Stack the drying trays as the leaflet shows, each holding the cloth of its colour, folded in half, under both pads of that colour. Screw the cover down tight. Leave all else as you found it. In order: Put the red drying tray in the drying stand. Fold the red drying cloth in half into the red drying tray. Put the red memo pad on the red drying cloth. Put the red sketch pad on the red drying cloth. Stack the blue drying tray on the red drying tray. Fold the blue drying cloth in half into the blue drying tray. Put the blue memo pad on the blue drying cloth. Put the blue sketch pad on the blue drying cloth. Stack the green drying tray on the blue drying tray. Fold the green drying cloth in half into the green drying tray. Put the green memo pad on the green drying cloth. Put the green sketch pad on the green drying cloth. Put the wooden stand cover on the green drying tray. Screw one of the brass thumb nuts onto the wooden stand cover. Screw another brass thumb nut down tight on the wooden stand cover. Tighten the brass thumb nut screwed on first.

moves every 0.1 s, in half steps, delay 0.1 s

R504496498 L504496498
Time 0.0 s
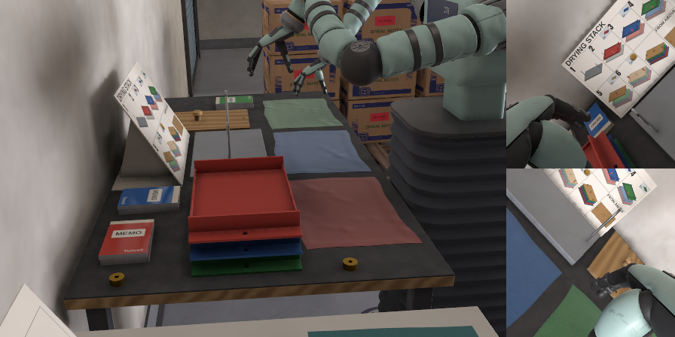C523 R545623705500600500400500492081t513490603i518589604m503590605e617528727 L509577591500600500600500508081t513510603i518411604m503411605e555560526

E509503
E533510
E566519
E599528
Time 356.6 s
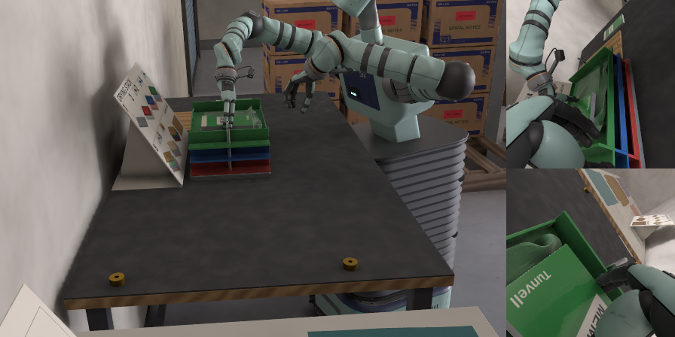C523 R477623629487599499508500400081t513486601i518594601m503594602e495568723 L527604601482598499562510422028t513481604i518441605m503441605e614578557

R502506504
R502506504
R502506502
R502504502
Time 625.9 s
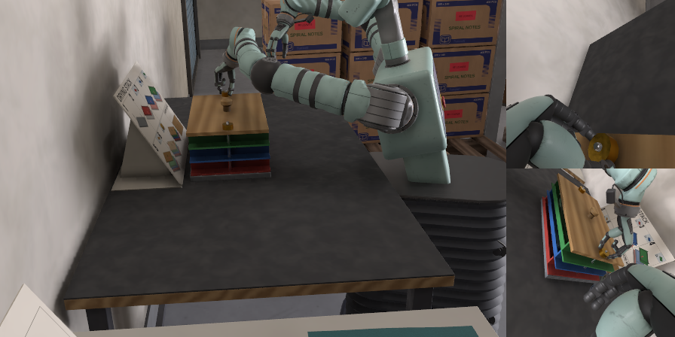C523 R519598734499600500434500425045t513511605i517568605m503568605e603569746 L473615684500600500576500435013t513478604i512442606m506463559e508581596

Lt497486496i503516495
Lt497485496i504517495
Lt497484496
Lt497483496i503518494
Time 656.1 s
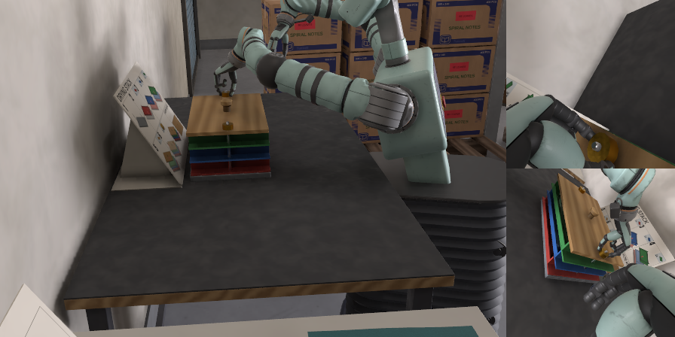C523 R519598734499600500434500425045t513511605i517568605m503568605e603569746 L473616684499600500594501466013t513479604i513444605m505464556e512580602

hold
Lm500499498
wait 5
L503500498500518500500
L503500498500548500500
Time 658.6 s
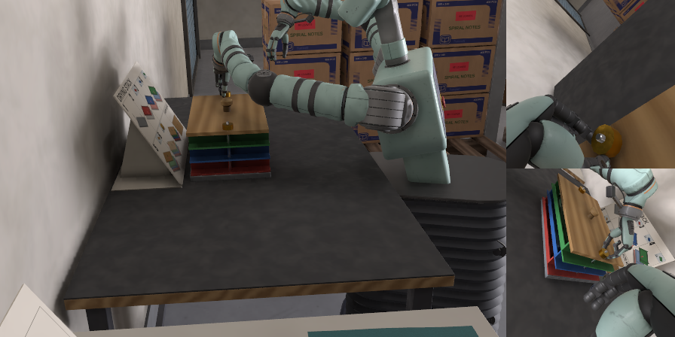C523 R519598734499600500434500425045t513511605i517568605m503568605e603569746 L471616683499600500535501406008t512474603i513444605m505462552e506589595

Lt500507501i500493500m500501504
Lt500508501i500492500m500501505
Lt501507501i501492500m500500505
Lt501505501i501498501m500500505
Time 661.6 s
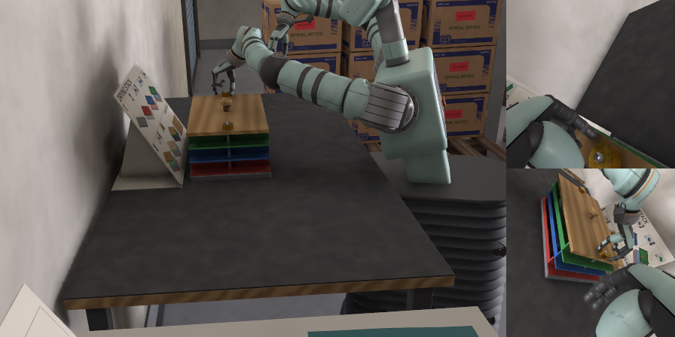C523 R519598734499600500434500425045t513511605i517568605m503568605e603569746 L471616686498600499594502466026t510489605i513437606m505464562e514581605

hold
Lt505491499
hold
L500498500500510500500t505490499
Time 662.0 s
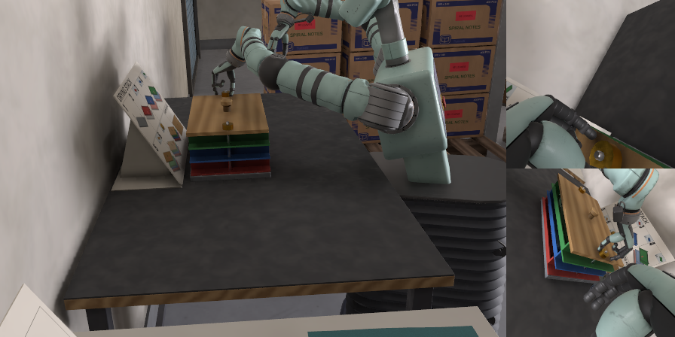C523 R519598734499600500434500425045t513511605i517568605m503568605e603569746 L471616685498600499594502465025t512488605i513437606m505464562e513581605

L499498498500524500500
L498498497502534499500t504490499
L498498497502538499500t503489498
L501498497500540500500
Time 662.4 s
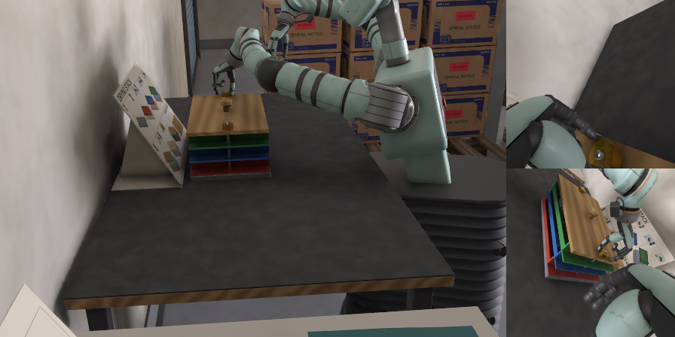C523 R519598734499600500434500425045t513511605i517568605m503568605e603569746 L471616685498600500585502448025t516488605i513437606m505464562e510583600

L500498496500540500500t499488498
L498496497500530500500
L498496497500514500500t496489498
Lt495489498
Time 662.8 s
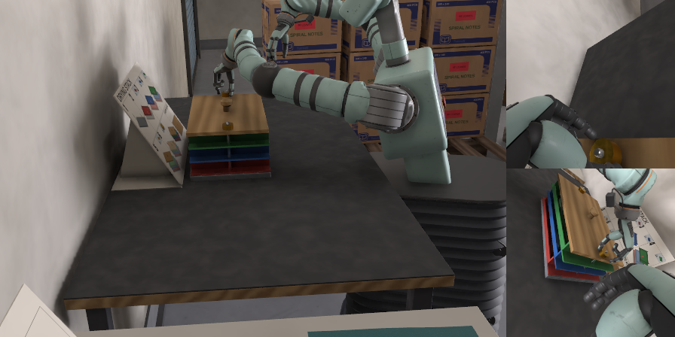C523 R519598734499600500434500425045t513511605i517568605m503568605e603569746 L471616686498600500571501429023t518486604i513437606m505464562e508585598

Lt494489498
Lt494489498
Lt496497500i500507500
L500496496t497499500
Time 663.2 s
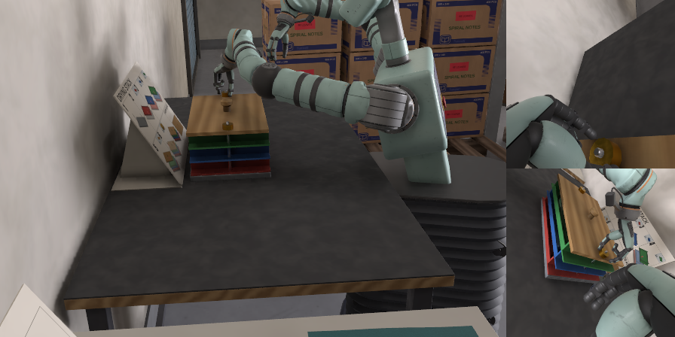C523 R519598734499600500434500425045t513511605i517568605m503568605e603569746 L471616685498600500570501429023t515486604i513437606m505464562e508585598

L501496494t498500500i500507499
Li500507500
L502496496i500506500
Li500506500
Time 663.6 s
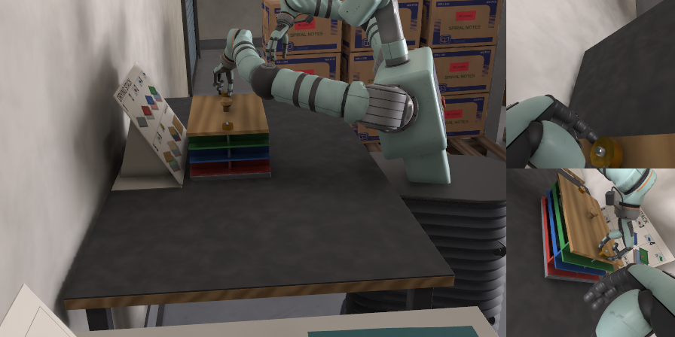C523 R519598734499600500434500425045t513511605i517568605m503568605e603569746 L471616685498600500570501429020t513487605i513446606m505464562e508585597

Li501507500
Lt500498500i501503499
L502498496t500492499i501507497m500500499
L502500496t501487498i502512495m500500497
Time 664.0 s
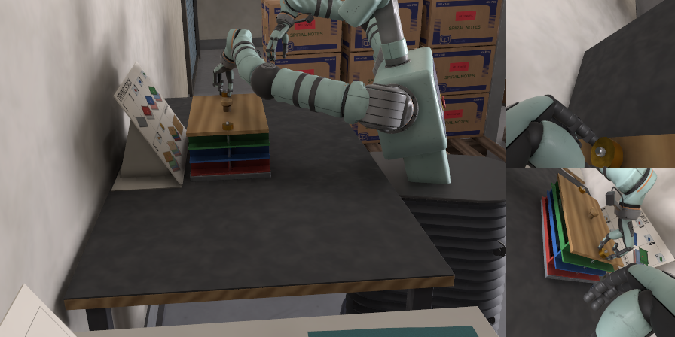C523 R519598734499600500434500425045t513511605i517568605m503568605e603569746 L471616685498600500570501429018t513487605i513450606m505464562e508585597

L502500496t500484498i502514495
L502500496m500500497
Lt501485497m500500497
L502502496
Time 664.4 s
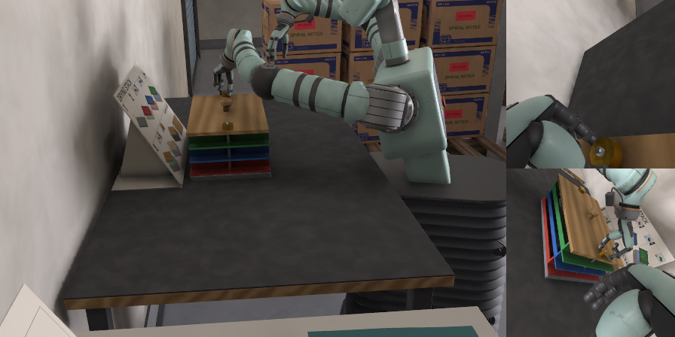C523 R519598734499600500434500425045t513511605i517568605m503568605e603569746 L471616685498600500570501429016t513485605i513450606m505463558e508585597

Lm500500497
hold
L501500497
Li503515495m500500498
hold
L502500496
Lm500499498
L503500498
hold
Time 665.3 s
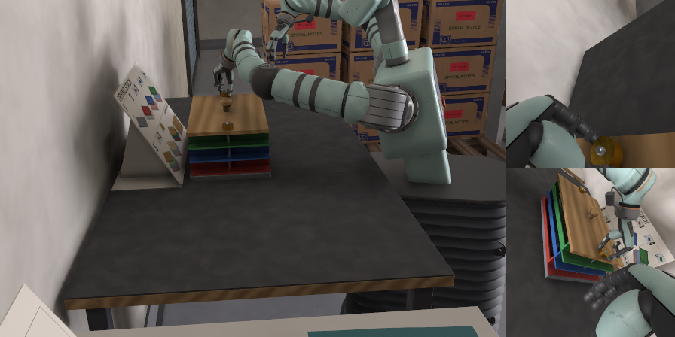C523 R519598734499600500434500425045t513511605i517568605m503568605e603569746 L471616685498600500570502429016t513485604i514450606m505462553e508585597

hold
L503500498500518500500
L503500498500548500500
L501500497499566498500
L500500496500556500500
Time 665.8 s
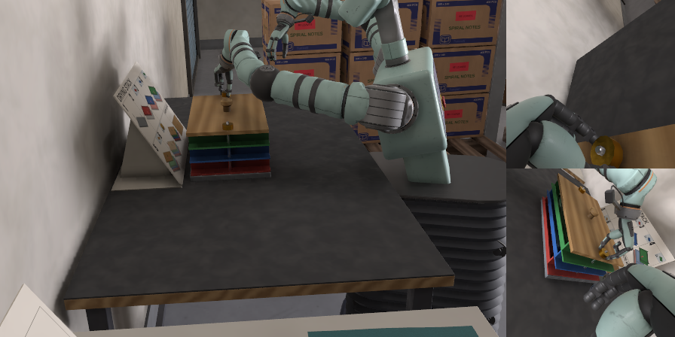C523 R519598734499600500434500425045t513511605i517568605m503568605e603569746 L471616685498600500552501415016t514485604i515450606m505462553e508588597

L501500494500528500500
L501500494500508500500t496486497
hold
hold
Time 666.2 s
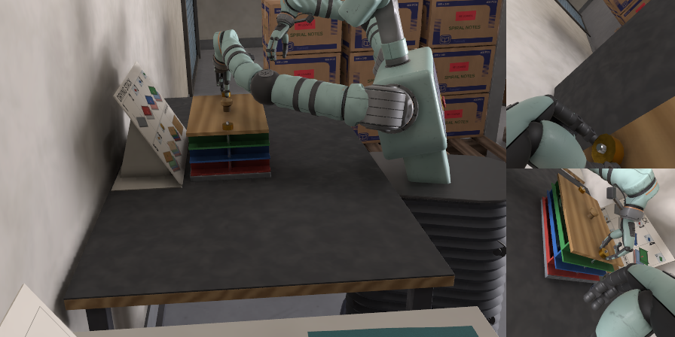C523 R519598734499600500434500425045t513511605i517568605m503568605e603569746 L471616685499600501535502406016t517485604i514450606m505462553e508589597

L502498496500500500500t497493499i500508497
Lt500501500i500501500
Li500499500
Lt500501500i501498500
Lt499502500i500498500
Lt500503500i500497500
Lt498506500i499489499m500501504
Lt497503500i499485499m500500505
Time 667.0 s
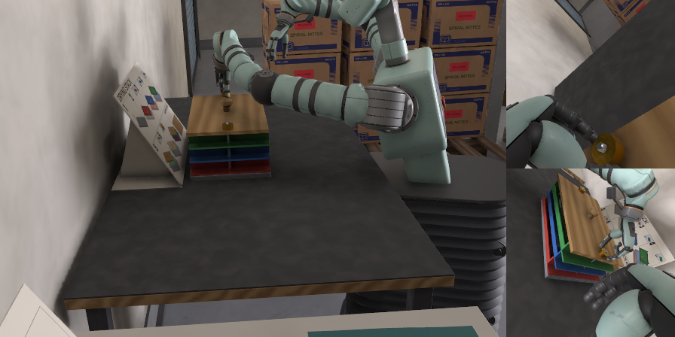C523 R519598734499600500434500425045t513511605i517568605m503568605e603569746 L471616685499600501535501406021t517488604i514446606m505462553e508589597

L502496496t497500500i499490499m500500505
Lt496499500i499497500m500500505
Lt497498500i499501500m500501504
Lt499498500i500502500m500501504
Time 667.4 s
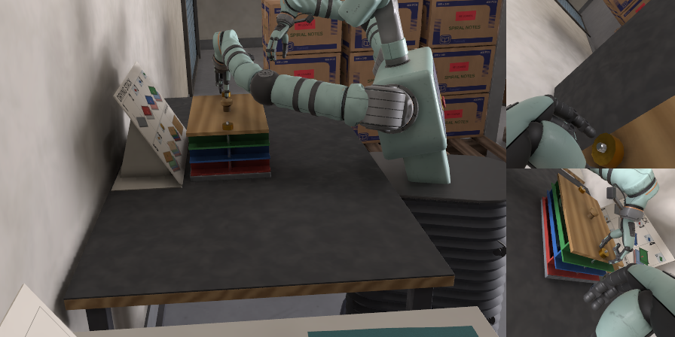C523 R519598734499600500434500425045t513511605i517568605m503568605e603569746 L471616685499600501535501406028t513490604i513435605m505463559e508589597

Lt500497500
Lt500496500
hold
hold
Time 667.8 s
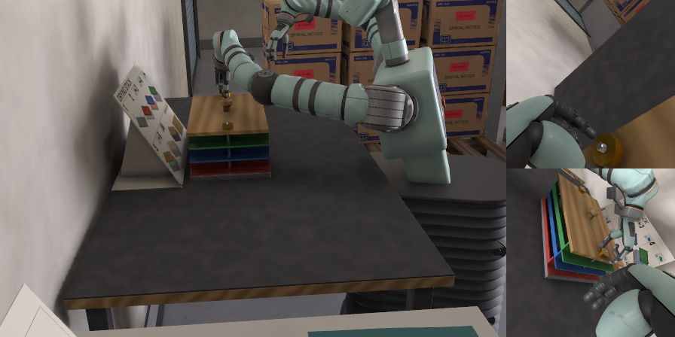C523 R519598734499600500434500425045t513511605i517568605m503568605e603569746 L471616685499600501535501406023t513486604i513436605m505464562e508589597

L503498498500490500500
L503498498500470500500
L503496498500458500500
L503496498500454500500
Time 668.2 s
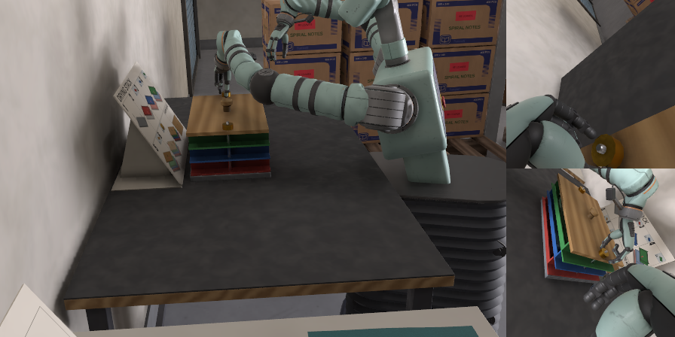C523 R519598734499600500434500425045t513511605i517568605m503568605e603569746 L471616685499600500552501415023t511486604i513436605m505464562e508588597

L502498499501454502500t502499500
L502496499501454502500
L502498499502452499500t503498500
L503498501500452500500t504497500
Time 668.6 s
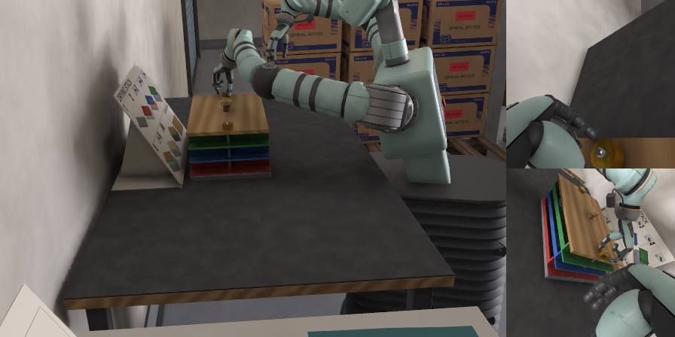C523 R519598734499600500434500425045t513511605i517568605m503568605e603569746 L471616685498600501579502439025t510487604i513436605m505464562e509585599

L504496500500454500500t504496500
L502496496500518500500t505495500
L501498497t506494500
hold
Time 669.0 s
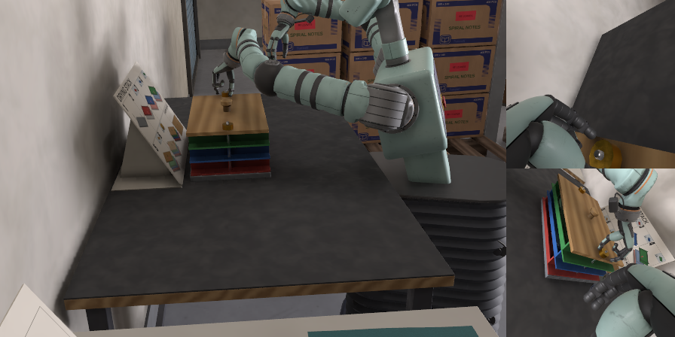C523 R519598734499600500434500425045t513511605i517568605m503568605e603569746 L471616685498600500580501440025t514488605i513436605m505464562e509585600

Lt502493499
Lt501492499
L502498499500510500500
L501498497502526499500t501492499
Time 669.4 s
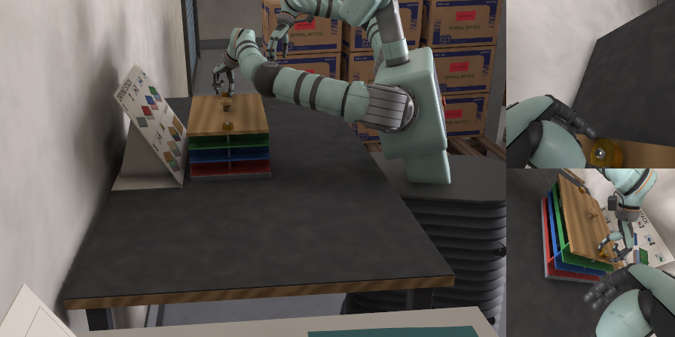C523 R519598734499600500434500425045t513511605i517568605m503568605e603569746 L471616685498600500578501437025t514487605i513436605m505464562e509585599

L498498497502536499500t500491499
L498498497500538500500
L498498497501538502500t498491499
L499496498501538502500t497491499
